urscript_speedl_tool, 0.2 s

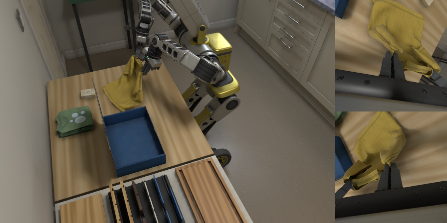R -187 890 1296, -28 90 -33, -12 31 94, 3. L -137 889 1152, -42 90 7, -50 -30 81, 3. Base. Camera 1052, -2 71 70, 100 2 0

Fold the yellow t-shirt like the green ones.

speedl(in_tool([-0.046, 0.024, 0.018, -0.06, -0.11, 0.15]), a=5) # right
rq_move(253) # right
speedl(in_tool([-0.052, -0.017, 0.021, 0.02, -0.09, -0.19]), a=5) # left
rq_move(252) # left
set_base([0.000, 0.000, 0.00])
